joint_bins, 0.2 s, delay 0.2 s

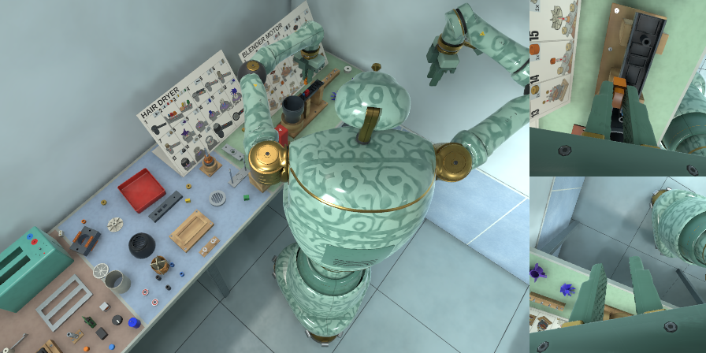R joints 133 59 -94 113 -113 135 -82, 399 -278 1162, 0 0 -100, -100 1 0, 25. L joints 105 15 -98 64 131 -104 42, 596 100 976, 0 0 -100, -64 -77 0, 12. Torso joints 295. Base. Camera -464 210 2029, 50 4 -86, 2 -100 -4

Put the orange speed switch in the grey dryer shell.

128 129 128 128 128 128 128 58 123 127 127 129 122 133 128 21 128 128 128 128
